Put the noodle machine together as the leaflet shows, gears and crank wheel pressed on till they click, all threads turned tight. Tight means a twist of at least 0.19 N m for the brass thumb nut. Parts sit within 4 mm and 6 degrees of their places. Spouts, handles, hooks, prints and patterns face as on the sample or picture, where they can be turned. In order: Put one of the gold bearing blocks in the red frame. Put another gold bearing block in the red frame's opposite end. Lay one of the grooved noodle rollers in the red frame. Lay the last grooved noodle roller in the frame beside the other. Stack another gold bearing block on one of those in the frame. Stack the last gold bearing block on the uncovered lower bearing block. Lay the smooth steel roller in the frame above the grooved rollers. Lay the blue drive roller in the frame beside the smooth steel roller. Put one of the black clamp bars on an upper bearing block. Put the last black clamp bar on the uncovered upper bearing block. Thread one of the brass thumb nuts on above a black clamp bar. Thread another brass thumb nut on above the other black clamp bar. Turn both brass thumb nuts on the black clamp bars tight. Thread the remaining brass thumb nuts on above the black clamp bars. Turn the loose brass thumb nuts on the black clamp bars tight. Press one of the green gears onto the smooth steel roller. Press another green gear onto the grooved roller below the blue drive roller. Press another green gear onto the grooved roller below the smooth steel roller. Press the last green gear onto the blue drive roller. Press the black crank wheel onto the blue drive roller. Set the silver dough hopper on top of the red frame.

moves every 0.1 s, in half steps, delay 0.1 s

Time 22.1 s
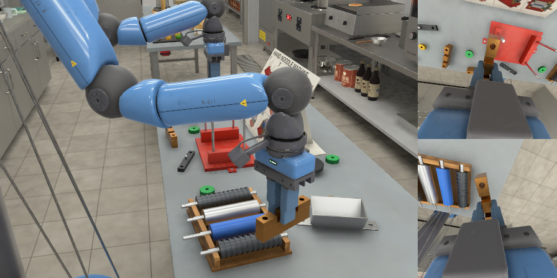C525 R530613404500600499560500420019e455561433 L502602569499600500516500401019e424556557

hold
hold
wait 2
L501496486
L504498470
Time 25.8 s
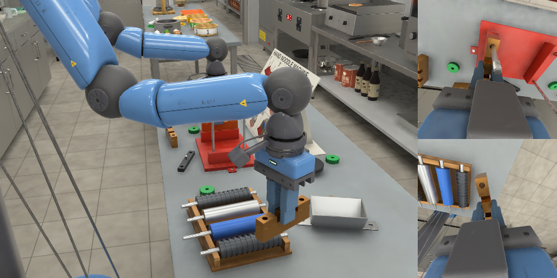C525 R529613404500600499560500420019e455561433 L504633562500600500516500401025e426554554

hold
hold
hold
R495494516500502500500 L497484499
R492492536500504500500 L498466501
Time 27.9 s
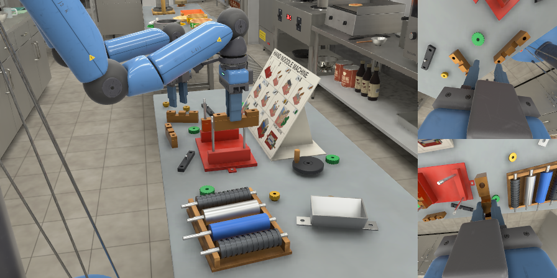C525 R513603501500600499523499403019e444566465 L470625585500600500430500429036e396569557

R488492570500510500500 L494500506500506500500
R491494555500508500500
R494498535
R497498520502502499500 L501498497
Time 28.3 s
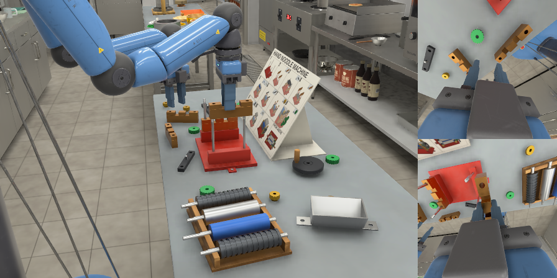C525 R511602515499600499517499401019e447563472 L469625587500600500427500432036e395570558

R498498508
hold
hold
hold
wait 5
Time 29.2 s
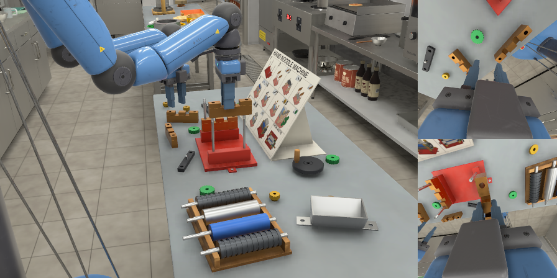C525 R511602517500600500516500401019e447563473 L469625586500600500427500432036e395570558

R497496499
hold
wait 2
R499496510
R496496523
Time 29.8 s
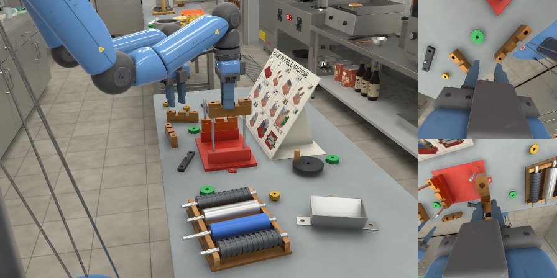C525 R510602517500600500516500401019e447563473 L469625586500600500427500432036e395570558

R495498532
R496500534
R496506523
R498510508
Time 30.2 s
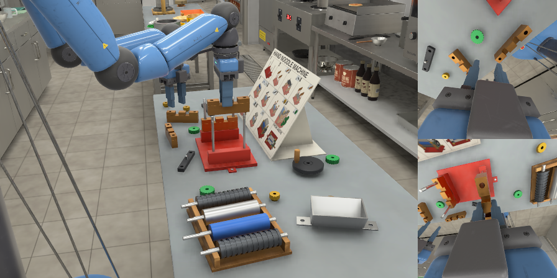C525 R510603524500600500516500401019e448562476 L469625586500600500427500432036e395570558

R497514499
R499514498
R499516498
R499514498
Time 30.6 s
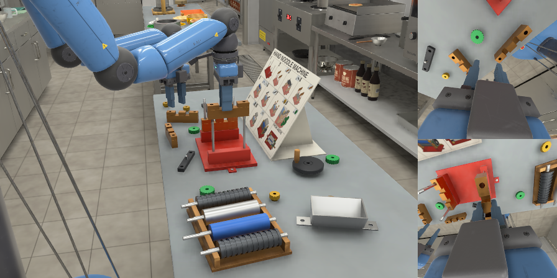C525 R509607524500600500516500401019e447562476 L469625586500600500427500432036e395570558

R498512501
R498508501
R500504500
R499500498
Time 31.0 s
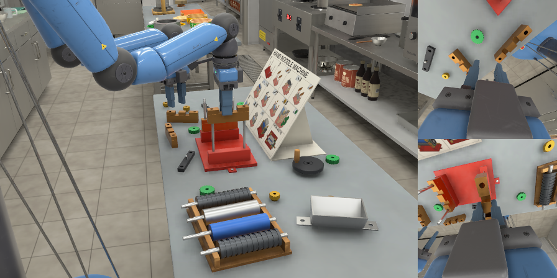C525 R509610524500600500516500401019e447562476 L469625586500600500427500432036e395570558

hold
hold
R498510501
R498524501
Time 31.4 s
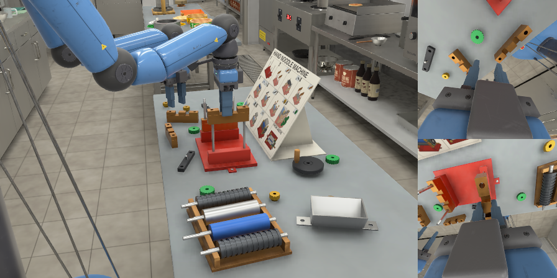C525 R509610524500600500516500401019e447562476 L469625586500600500427500432036e395570558

R500540500
R499550498
R499554498
R497554499
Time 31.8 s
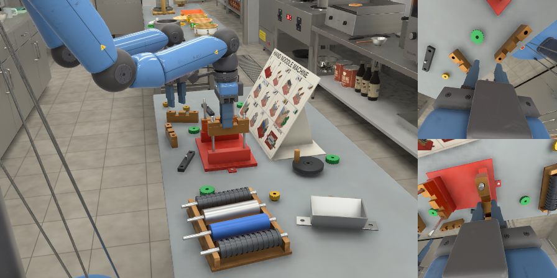C525 R509621524500600500516500401019e446562475 L469625586500600500427500432036e395570558

R500546500
R500536500
R499522498
R497512499
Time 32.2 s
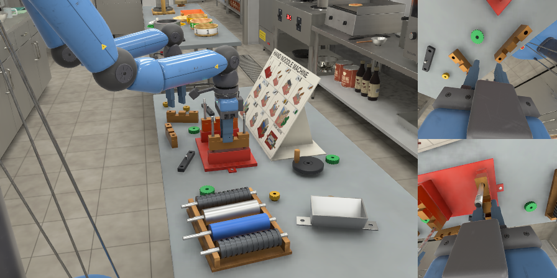C525 R509631524499600500516500401019e447562476 L469625586500600500427500432036e395570558

hold
hold
hold
R499498498500500500517
hold
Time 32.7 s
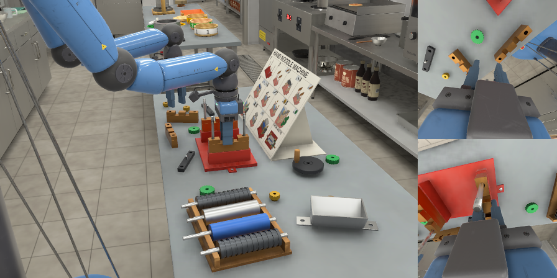C525 R509632524500600500516500401019e447562476 L469625586500600500427500432036e395570558

hold
hold
hold
hold
hold
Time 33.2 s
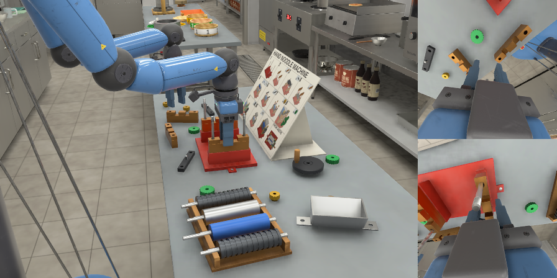C525 R509632524500600500516500401036e447562476 L469625586500600500427500432036e395570558

hold
R498484501
R498462501
R500438500
R499420498500500500516
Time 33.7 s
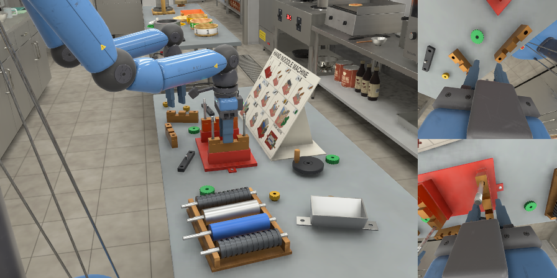C525 R509628524500600500516500401036e446563475 L469625586500600500427500432036e395570558

R502414495
R501420481
R505454438498498501500
R508492393498496501500
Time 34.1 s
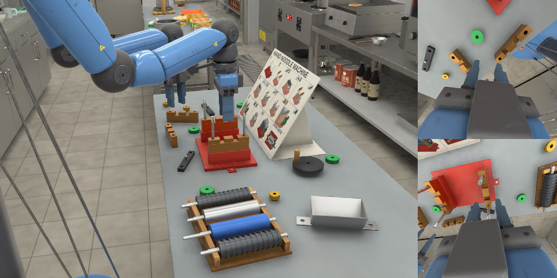C525 R509611522500600500516500401036e446563475 L469625586500600500427500432036e395570558

R509514372500496500500
R508520370500496500500
R508522373498494501500
R508524373
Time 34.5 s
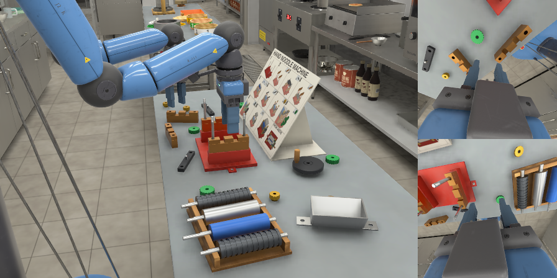C525 R511611497500600500519500402052e441568463 L469625586500600500427500432036e395570558

R510524373499496498500
R510524373499496498500
R509524372498496501500
R509524372498496501500
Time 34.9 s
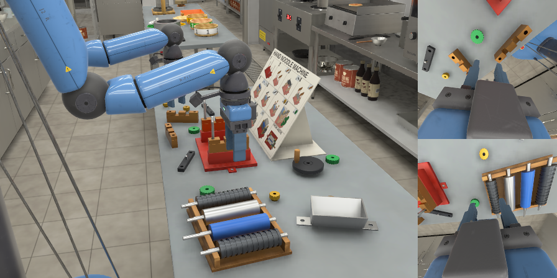C525 R513616469500600500522500402052e436570454 L469625586500600500427500432036e395570558

R509524374499494498500
R509524379
R508524393498496501500
R507524409
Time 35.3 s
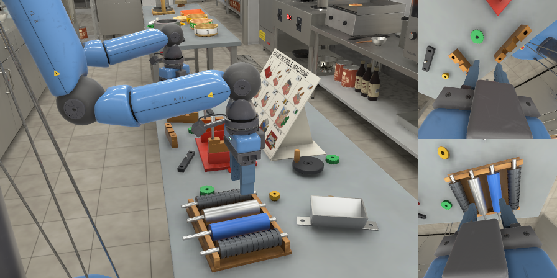C525 R515622442500600501526500403052e436570447 L469625586500600500427500432036e395570558

R507526430497498499500
R504526450
R502522470
R501516486
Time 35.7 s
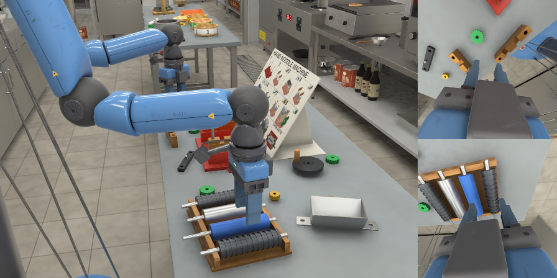C525 R516627426500600500527500404052e438569443 L469625586500600500427500432036e395570558

R500508496
hold
R500500500
hold
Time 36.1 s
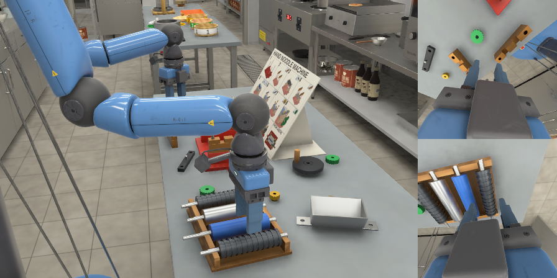C525 R517630424500600499527499404052e439569443 L469625586500600500427500432036e395570558

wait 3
R500510500
R500522500500498500500
R502534499
R502540499
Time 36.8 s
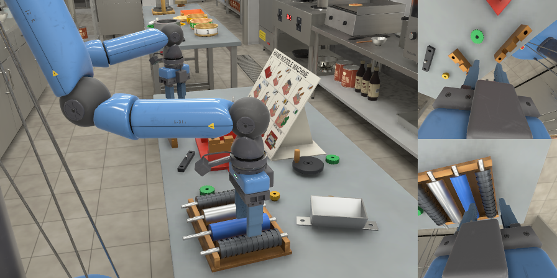C525 R517632424500600499528499404052e439569443 L469625586500600500427500432036e395570558

R502540499
R500536500
R498528501
R498522501
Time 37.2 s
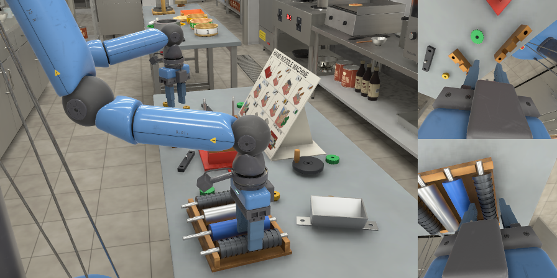C525 R517641424500600499528499404052e440569442 L469625586500600500427500432036e395570558

R500512500
hold
hold
R498500501500500500460
R498500501500500500460
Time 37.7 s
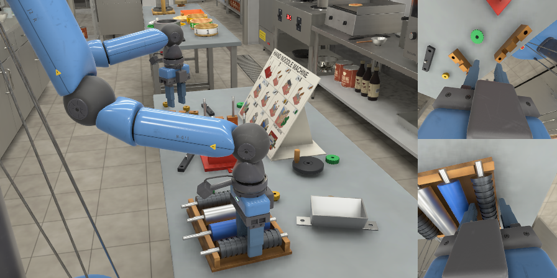C525 R517644424500600499528499404052e441568442 L469625586500600500427500432036e395570558

R500498500500500500460
R499498498500500500460
R500500500500500500463
hold
